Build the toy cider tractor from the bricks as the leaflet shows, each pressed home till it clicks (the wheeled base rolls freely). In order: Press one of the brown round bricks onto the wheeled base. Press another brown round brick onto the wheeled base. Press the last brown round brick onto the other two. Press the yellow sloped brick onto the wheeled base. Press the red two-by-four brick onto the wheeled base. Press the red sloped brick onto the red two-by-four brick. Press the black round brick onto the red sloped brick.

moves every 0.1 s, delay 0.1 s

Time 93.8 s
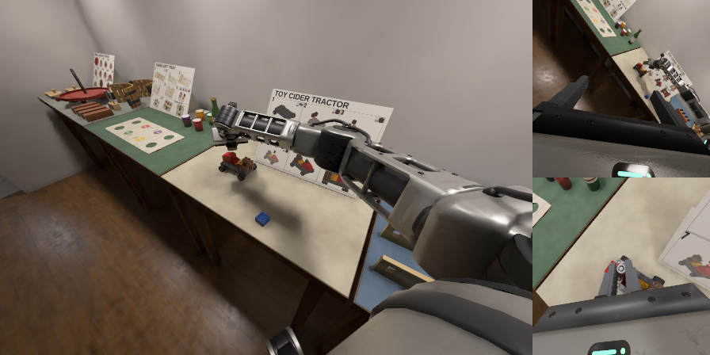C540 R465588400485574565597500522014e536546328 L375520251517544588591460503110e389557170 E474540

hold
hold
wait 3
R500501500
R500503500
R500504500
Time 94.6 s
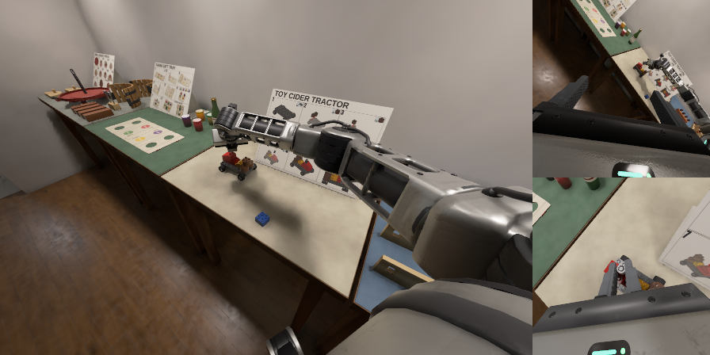C540 R465588400485574565597500522014e536547328 L375520251517544588591459503110e389557170 E474540

R500504500
R500504499
R500505499
R501506500
R501509500499500499500
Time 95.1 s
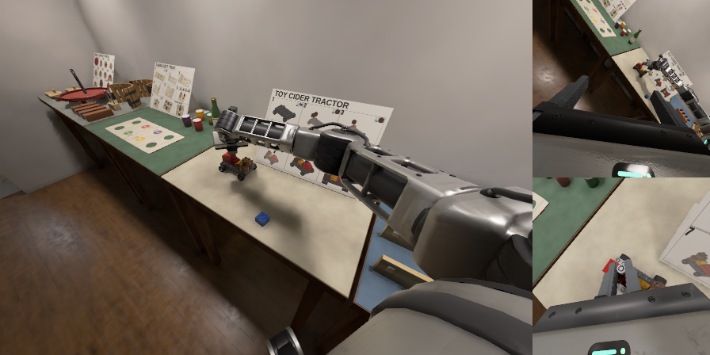C540 R465590400485574566597500522014e536548327 L375520251517544588591459503110e389557170 E474540

R501510500
R502510500498500499500
hold
hold
R501507500499500499500
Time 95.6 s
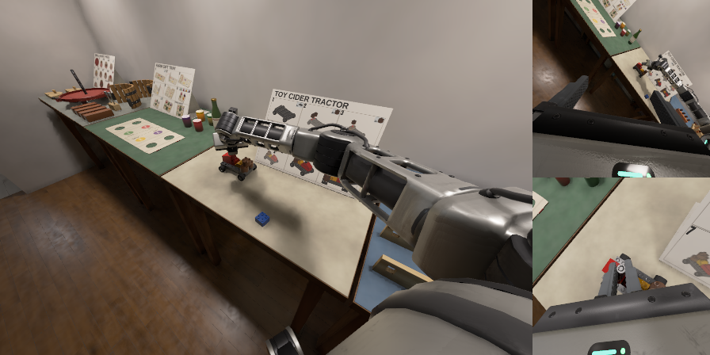C540 R465591400484574565597500523014e535548328 L375520251517544588591460503110e389557171 E474540

R501504500
R500502500500500500500
R500501501
R500500501
hold
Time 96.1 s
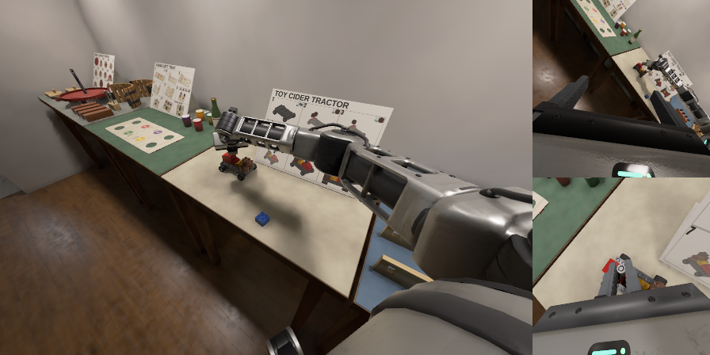C540 R465591400484574566597500523014e536548327 L375520251517544588591459503110e389557170 E474540

hold
hold
hold
hold
hold
R501500500500500500511
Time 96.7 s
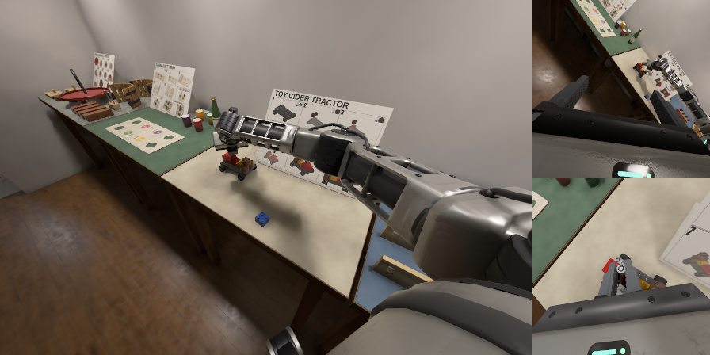C540 R465591400484574566597500523014e536548327 L375520251517544588591459503110e389557170 E474540

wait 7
R499500500
hold
hold
hold
R500490500
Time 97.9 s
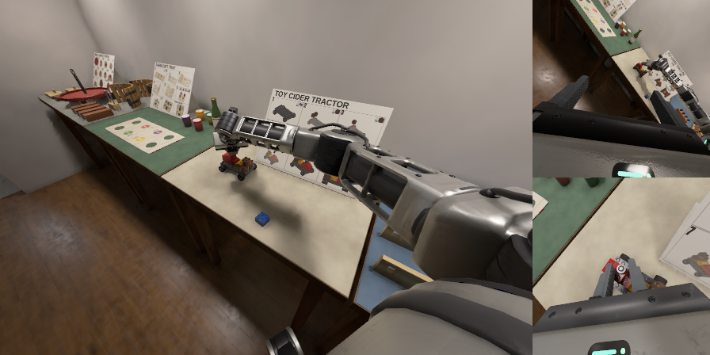C540 R465591400484574566597500523025e536548327 L375520251517544588591459503110e389557170 E474540

R500480499500500500540
R502470493500500500540
R504466487500500500540
R505467479500500500522
R506473472
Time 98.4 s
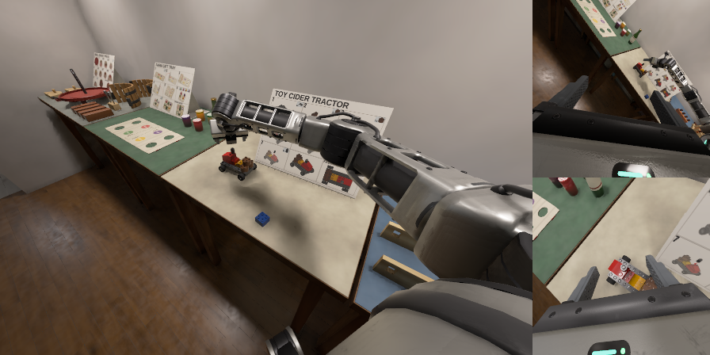C540 R466577396484574566597500523088e539543329 L375520251517544588591459503110e389557170 E474540

R506481473e516491502
R506487477
R504492483
R502496489
R501498495
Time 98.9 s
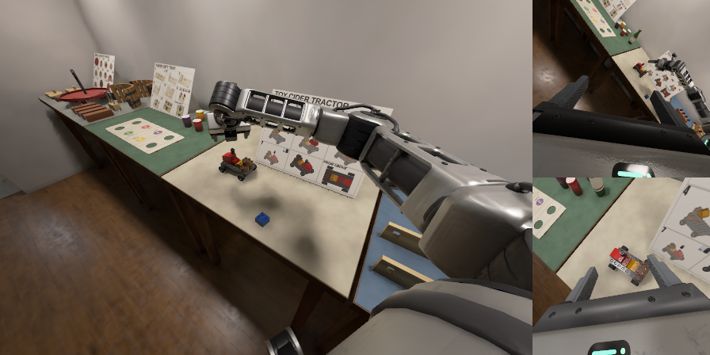C540 R469570384484574566597500523088e547540330 L375521251517544588591460503110e389557170 E474540

hold
hold
hold
hold
hold
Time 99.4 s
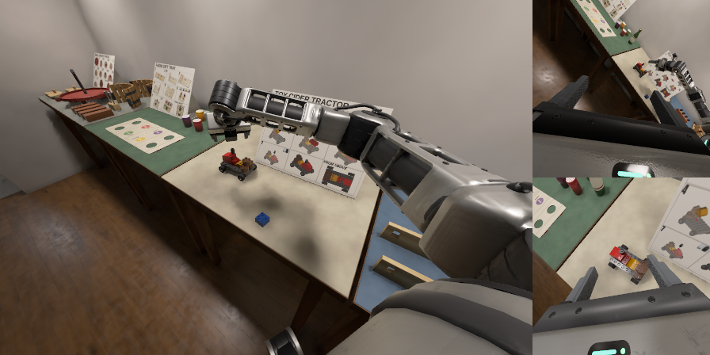C540 R469569383484574566597500523088e547540330 L375521251517544588591459503110e389557170 E474540

hold
hold
hold
